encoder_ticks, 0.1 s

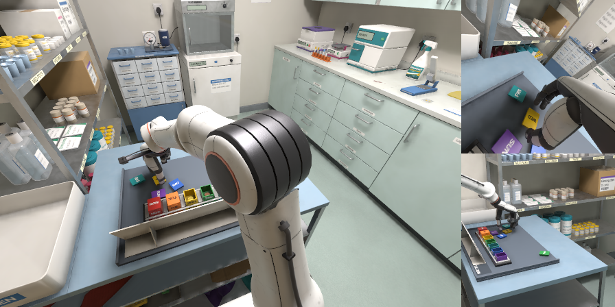R joints -18 14 105 -13 28 1, 664 204 51, 0 0 -100, 97 24 0, 63, tips 21 25 177, 33 109 178, 8 109 178, -14 57 94, -30 55 85. Torso joints 395. Base. Camera 22 128 632, 72 -27 -64, -34 -94 0
1849,2209,3242,1905,2364,2058,63,21,25,177,33,109,178,8,109,178,-14,57,94,-30,55,85,395,0,0,2048

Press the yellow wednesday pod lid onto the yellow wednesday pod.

1849,2222,3255,1907,2334,2073,63,21,25,177,33,108,178,8,108,178,-14,57,93,-30,55,84,395,0,0,2048
